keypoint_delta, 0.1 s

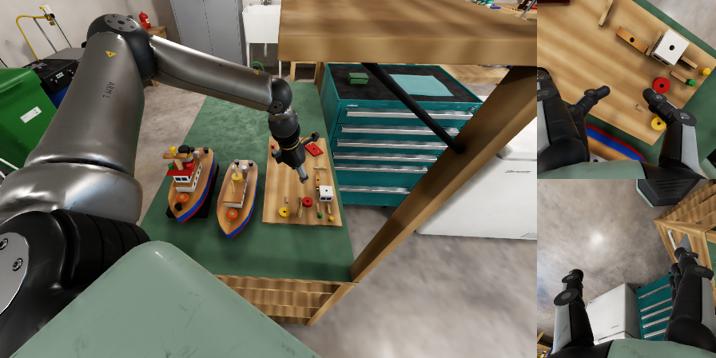R 508 332 -20, -1 100 0, -84 -1 54, 126, tips 0 -75 145, 23 74 147, 0 74 147, -23 74 147. L 99 522 494, 27 95 15, 39 4 -92, 48, tips 0 34 145, 23 -101 131, 0 -32 147, -23 -102 129. Base. Head 33 48. Camera 1465, 0 75 66, 100 0 0

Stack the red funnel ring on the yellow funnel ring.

R500500500 L508511482505498498502497506t500501500i500498498m500500500r500500500
